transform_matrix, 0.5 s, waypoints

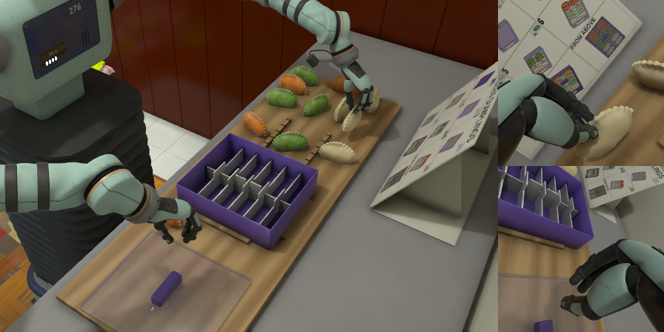R 518 -180 127, 0 0 -100, 62 78 0, 15, tips 13 26 105, 18 53 106, 3 53 105. L 620 389 102, 0 0 -100, -99 13 0, 1, tips 13 -32 105, 18 -46 106, 3 -45 105. Base. Camera 928 -603 842, -38 62 -68, 85 53 1
right matrix: -0.781 0.625 -0.002 0.518 0.625 0.781 0.003 -0.180 0.003 0.001 -1.000 0.127; gripper: 0.015; thumb: 0.013 0.026 0.105; index: 0.018 0.053 0.106; middle: 0.003 0.053 0.105
left matrix: -0.126 -0.992 0.003 0.620 -0.992 0.126 0.002 0.389 -0.002 -0.003 -1.000 0.102; gripper: 0.001; thumb: 0.013 -0.032 0.105; index: 0.018 -0.046 0.106; middle: 0.003 -0.045 0.105
base: 0.000 0.000 0.000

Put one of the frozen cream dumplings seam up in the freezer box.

right matrix: -0.781 0.625 -0.002 0.517 0.625 0.781 0.003 -0.180 0.003 0.001 -1.000 0.127; thumb: 0.013 0.026 0.104; middle: 0.003 0.052 0.105
left matrix: -0.101 -0.994 -0.032 0.576 -0.995 0.101 0.003 0.302 0.001 0.032 -0.999 0.148; gripper: 0.000; thumb: 0.014 -0.036 0.103; index: 0.018 -0.043 0.105; middle: 0.004 -0.044 0.104
